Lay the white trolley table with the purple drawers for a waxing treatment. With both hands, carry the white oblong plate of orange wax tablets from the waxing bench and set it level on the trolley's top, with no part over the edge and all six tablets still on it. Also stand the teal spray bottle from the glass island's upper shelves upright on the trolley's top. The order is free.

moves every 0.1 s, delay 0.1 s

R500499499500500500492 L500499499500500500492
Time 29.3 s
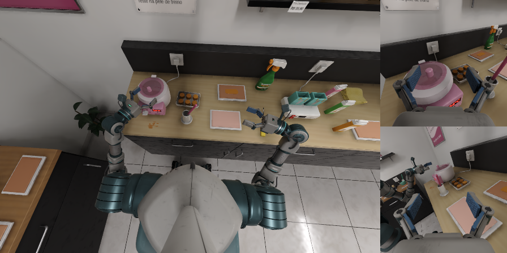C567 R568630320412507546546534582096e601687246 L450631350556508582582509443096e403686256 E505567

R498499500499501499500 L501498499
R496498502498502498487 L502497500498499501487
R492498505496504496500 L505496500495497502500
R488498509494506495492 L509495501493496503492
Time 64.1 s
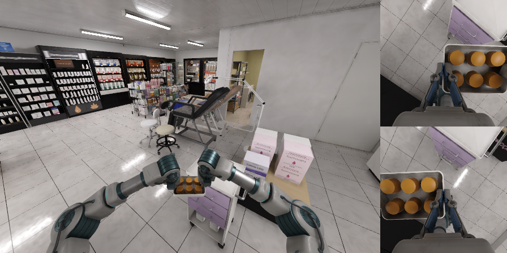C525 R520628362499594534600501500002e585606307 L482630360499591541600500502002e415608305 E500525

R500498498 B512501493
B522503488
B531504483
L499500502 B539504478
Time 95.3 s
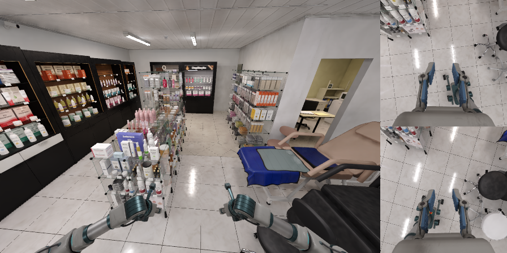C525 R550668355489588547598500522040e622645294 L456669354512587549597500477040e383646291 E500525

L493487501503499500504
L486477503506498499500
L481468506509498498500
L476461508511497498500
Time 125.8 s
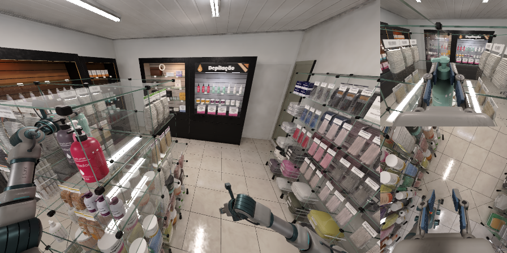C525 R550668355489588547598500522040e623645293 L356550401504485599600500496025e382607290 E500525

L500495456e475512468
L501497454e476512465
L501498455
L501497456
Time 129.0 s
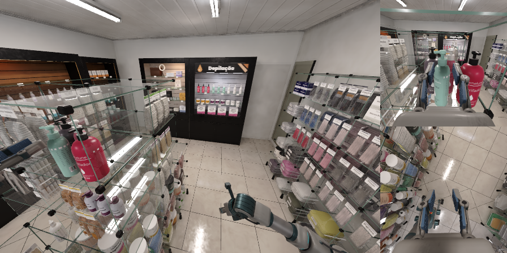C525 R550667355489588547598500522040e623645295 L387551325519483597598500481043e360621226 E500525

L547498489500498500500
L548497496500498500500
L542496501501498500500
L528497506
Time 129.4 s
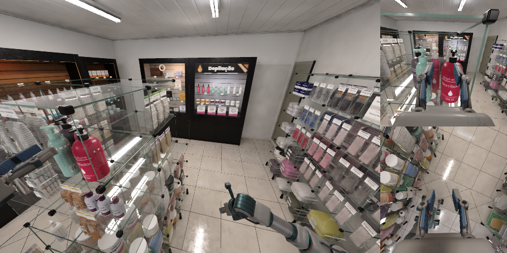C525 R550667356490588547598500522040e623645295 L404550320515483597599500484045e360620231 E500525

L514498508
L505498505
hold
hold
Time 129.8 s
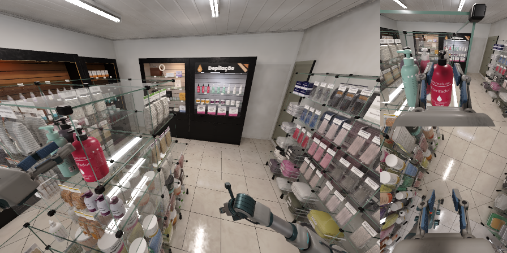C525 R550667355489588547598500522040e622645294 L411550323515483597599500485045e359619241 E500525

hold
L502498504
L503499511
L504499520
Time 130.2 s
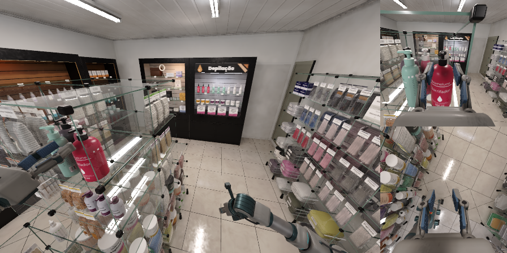C525 R550667356489588547598500522040e622645295 L411550325515482597599500485045e360619243 E500525

L504498525500499501500
L504498525
L505498521e503498517
L504498515e503497512
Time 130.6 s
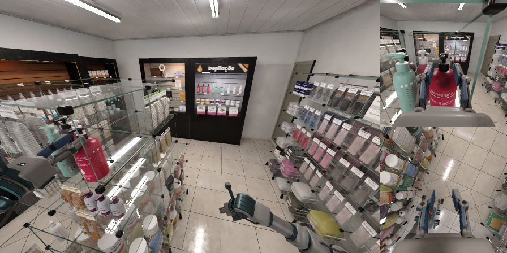C525 R550667355490588547598500522040e622645294 L412550335514483598599500486045e361618253 E500525

L504498509e502501511
L503498506e502500509
L502498504e501501506
hold
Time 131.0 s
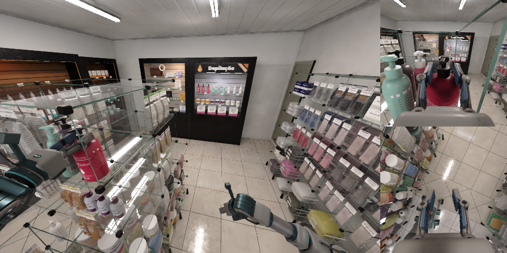C525 R550667355489588547598500522040e622645294 L413550340514483598599500486045e362618256 E500525

hold
L502497498500500500460
L502498498500500500460
L502498498500500500460
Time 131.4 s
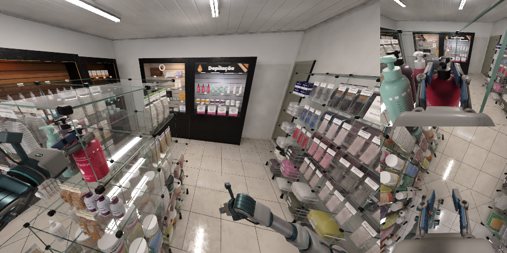C525 R550667355489588547598500522040e622645294 L413550341514483598599500486045e362618256 E500525

L501498498500500500464
L501498499
hold
hold
hold
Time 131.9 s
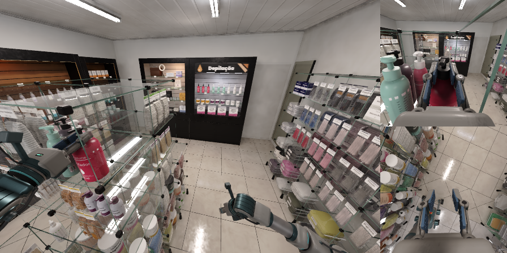C525 R550667355489588547598500522040e622645294 L413550341514483598599500486026e362618257 E500525

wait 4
L501496497
L501494494501501500500
L499492483
L498492471
L497494462
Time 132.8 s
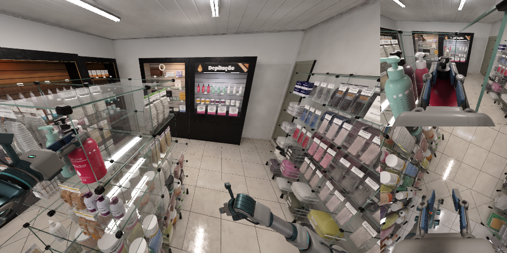C525 R550667355489588547598500522040e623645293 L412548334515483597599500485026e361617251 E500525

L495495458
L492496460
L487497467
L475497483
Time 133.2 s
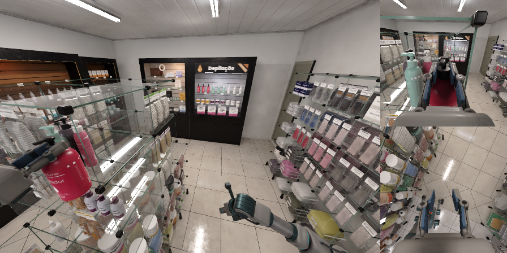C525 R550667355489588547598500522040e623645294 L409548320515483597599500485026e360619241 E500525

L462497498
L454497507500501500500
L450497510
L449497510e500504493
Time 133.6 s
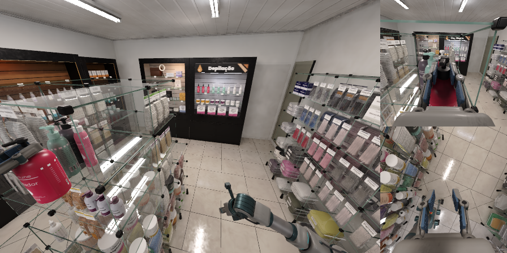C525 R550667356489588547598500522040e623645294 L391548320516483597599500484026e360621227 E500525

L451497510
L452497510
L452497511500500500500
L452496511
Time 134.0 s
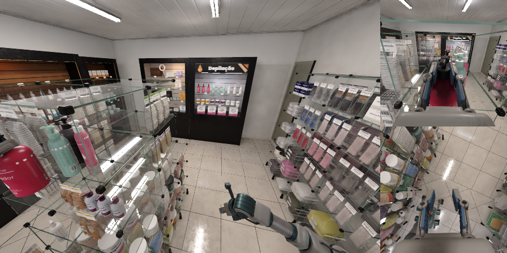C525 R550667355490588547598500522040e623645294 L366548326517483597599500483026e360622226 E500525

L455496512
L467497517
L483497522
L497496528
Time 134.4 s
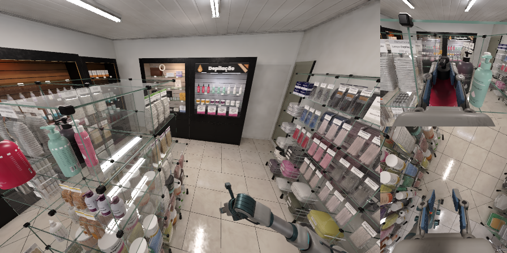C525 R551667355490588547598500522040e624645294 L351548332517483597599500483026e360621233 E500525

L507496532
L512496533
L512496532
L511496532
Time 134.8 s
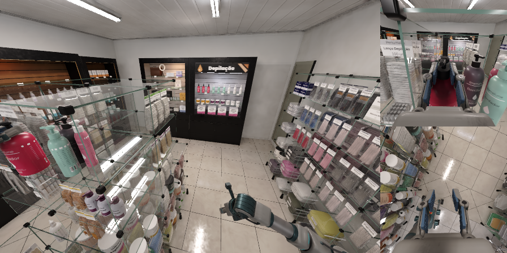C525 R551667355490588547598500522040e624645294 L352548346516483597599500483026e361619244 E500525

L510496532e507495528
L510496532e507492527
L510496530
L509499523
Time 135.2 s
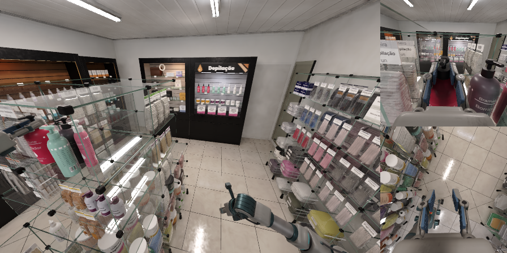C525 R551667355490588547598500522040e624645293 L354548361516483597599500483026e363617256 E500525

L507501514
L506501505
L504501498501500500519
L503499496
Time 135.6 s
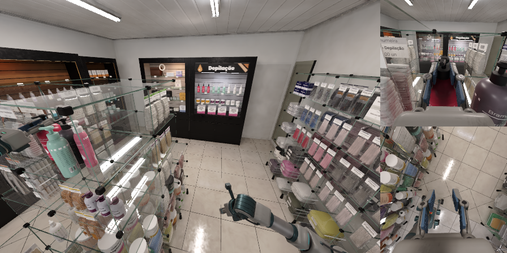C525 R551668355490588547598500522040e623645293 L355550367516482597599500484028e364617261 E500525

hold
hold
L502499499
L500499492
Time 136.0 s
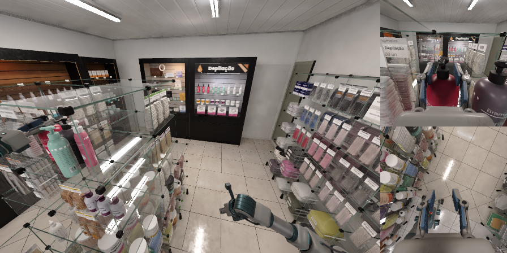C525 R551668355489588547598500522040e623645294 L355550368516482597599500484046e364617261 E500525

L498499481
L496498466
L495498456
L493498450
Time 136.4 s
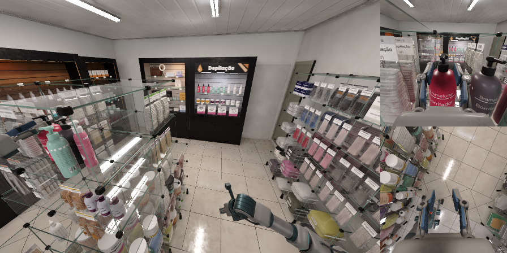C525 R550668355489588547598500522040e623645294 L353550355516482597599500484046e361619250 E500525

L493498451499501500504
L496499453
L501501457498501501507
L513508466495500501500e500504470
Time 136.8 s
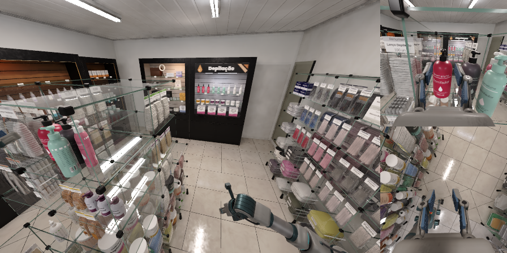C525 R551668355489588547598500522040e623645294 L351551337516483597599500484052e360620237 E500525

L527515476492500502505e501505475
L537520484490500502500e501504481
L542522489489500502506e502501484
L543523490488500502500
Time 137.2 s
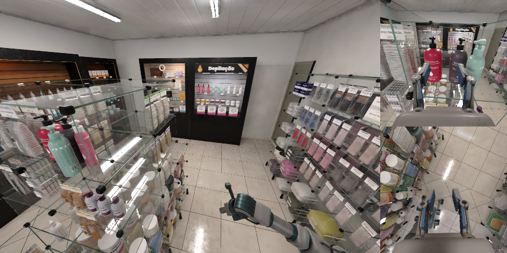C525 R551667356489588547598500522040e623645294 L363558328515495599599500485062e360622225 E500525

L543523490488500502500
L540522491489500502500
L536520494490500502500
L526513500493501502500
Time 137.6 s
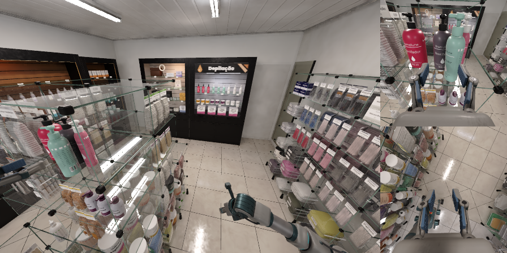C525 R550667356489588547598500522040e623645294 L380569325514512598599500486066e361621219 E500525

L516506504496501501503
L507502504
hold
hold
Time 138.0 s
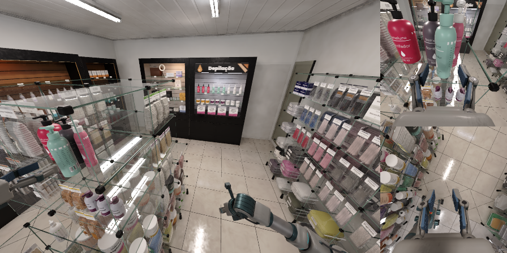C525 R550667355489588547598500522040e623645294 L385572327515517597599500485066e360620221 E500525

hold
hold
hold
hold
L503498504
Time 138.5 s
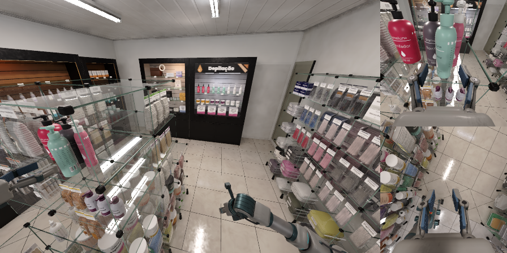C525 R550667356489588547598500522040e623645295 L385572327515517597599500485069e361620221 E500525

L505497509
L506497517
L508498523
L508498523
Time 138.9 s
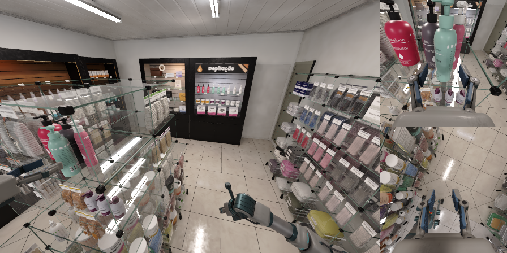C525 R550667356490588547598500522040e623645295 L386571331515517597599500485069e360620227 E500525

L506498519
L505498514500500500500
L504497510
L503497506
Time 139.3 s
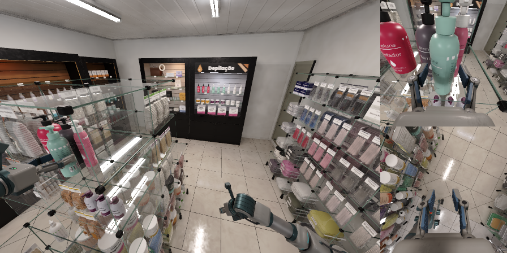C525 R550667355490588547598500522040e623645294 L388572340515518597599500485069e359620237 E500525

L502498503
L502498501
hold
hold
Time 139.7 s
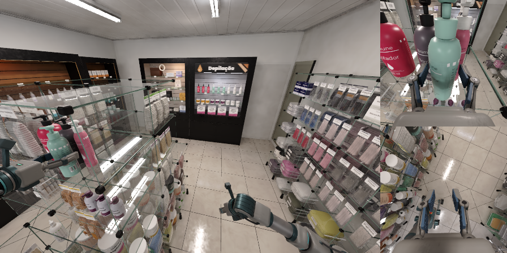C525 R550667355489588547598500522040e623645294 L388571343515517597599500485069e359620240 E500525

L502498498500499500460
L502498498500500500460
L502498498500500500460
L501499498500500500460
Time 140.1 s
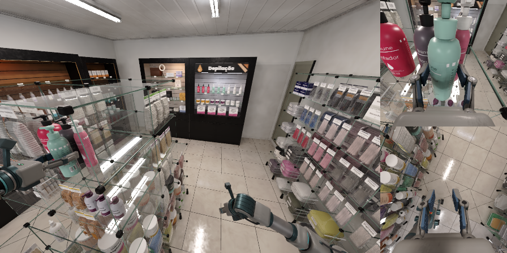C525 R550667355489588547598500522040e623645294 L389571343515517597599500485055e359620240 E500525

L501499498500500500490
L501499499500500500490
L501499499500500500490
hold
hold
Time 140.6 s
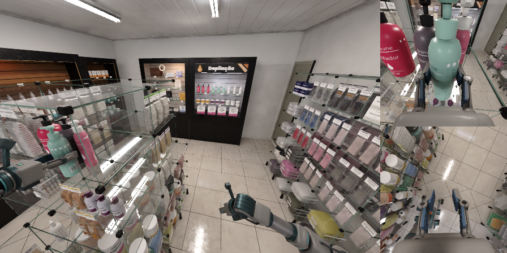C525 R550667355489588547598500522040e622645294 L388571343515517597599500485050e359620240 E500525

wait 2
L501496498
L500494495
L499491487
L498489478
L497491467500500501500
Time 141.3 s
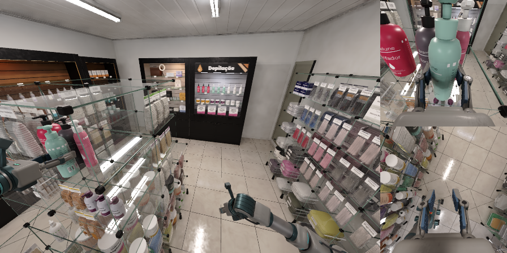C525 R550667355490588547598500522040e623645294 L388570341515518597599500485050e360620239 E500525

L496494458
L494495455e502502462
L492496454500502500500e504505462
L489497456500504500500e506507463
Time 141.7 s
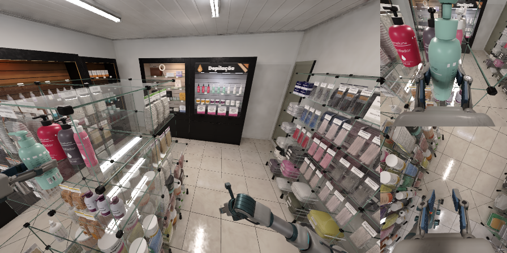C525 R550667355489588547598500522040e623645294 L385568325514517597599500486050e360620225 E500525

L487498458500505500500e507508467
L488498466499504500500e505509478
L492498477499503500500e503506488
L498498490e501502496
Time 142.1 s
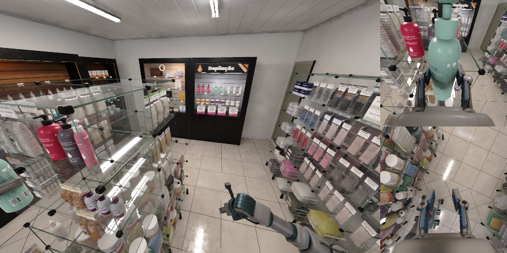C525 R550667356489588547598500522040e623645295 L380568307520518596598500479050e363624210 E500525

L501498497e500500500
Le500500500
hold
hold
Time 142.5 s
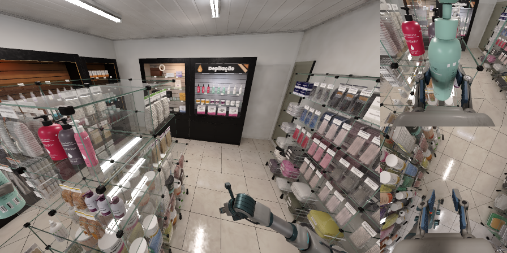C525 R551667356490588547598500522040e623645294 L379568306521518596598500479050e364624209 E500525

L502497498501500500500
hold
B499500500
B494500499
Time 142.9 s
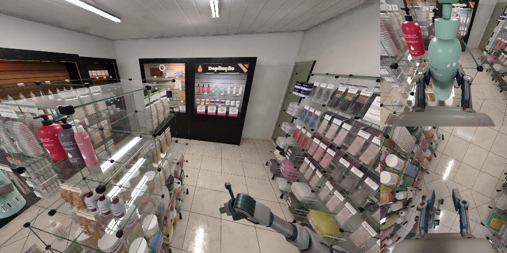C525 R551667356489588547598500522040e623645295 L379568306521517596598500479050e364624209 E500525

B487501499
B480502498
B473502498
B466502497
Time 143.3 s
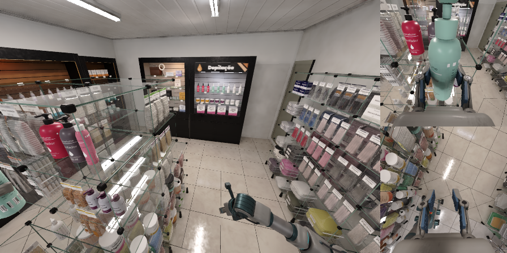C525 R550668355489588547598500522040e622645293 L379568305521518596598500478050e363624207 E500525

B460502497
B454503496
B449503496
B445503496
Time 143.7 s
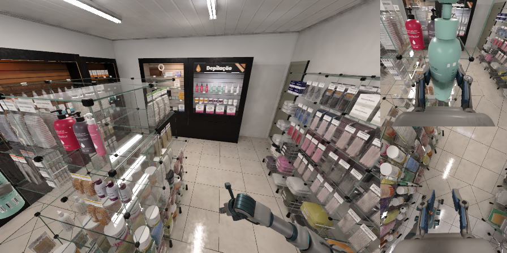C525 R550667355490588547598500522040e623644294 L379568305521518596598500479050e364624208 E500525

B440503495
B435504494
B433505494
B432505494
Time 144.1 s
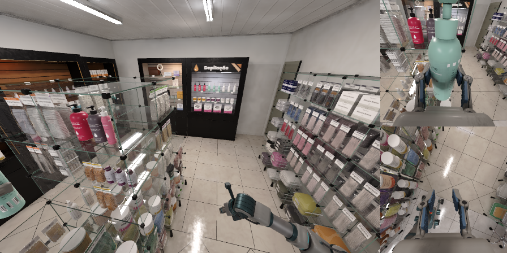C525 R550667355489588547598500522040e622645290 L379568305521518596598500479050e363624205 E500525

B430504495
B428504495
B429505494
B430505494
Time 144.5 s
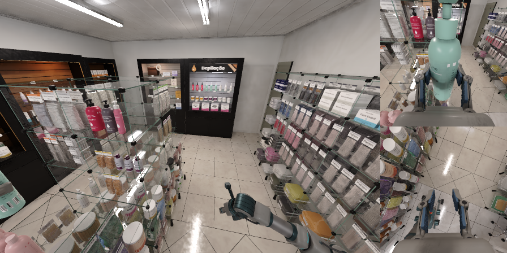C525 R550667356490588547598500522040e623645294 L379568306521517596598500479050e364624209 E500525

B430504494
L501498498 B433504494
B435504494
B438504495
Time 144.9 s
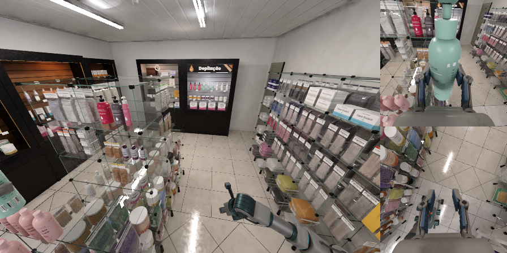C525 R550667356489588547598500522040e623645295 L379568306521517596598500479050e364624210 E500525

B441504496
B446503496
B450503496
B456503496
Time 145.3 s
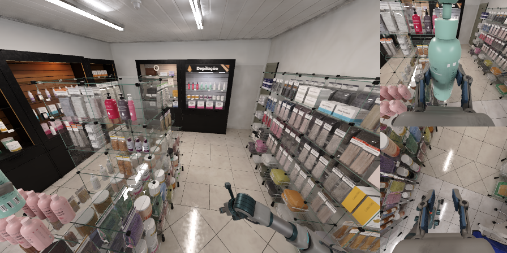C525 R550667356490588547598500522040e623645295 L379568306521517596598500479050e364624210 E500525

B463502496
B468502497
B475502498
B482501499
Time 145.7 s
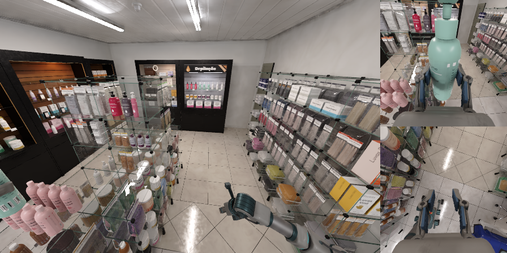C524 R551667356489587547598500522040e623645296 L379568306521517596598500479050e364624210 E500525

B489500499
B495500500
B496501500
B493501500
